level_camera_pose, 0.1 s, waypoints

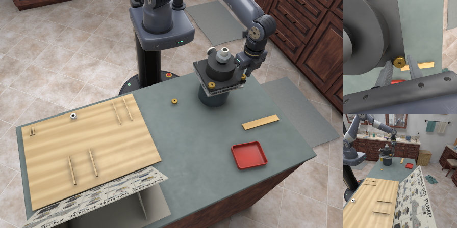R 311 742 680, 0 100 -1, 89 0 46, 35. Base. Camera 1782, 3 83 55, 100 -3 0
R578686420500600499589500546035 B500500500

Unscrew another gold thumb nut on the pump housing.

R577686420500600500600500493035 B500500501
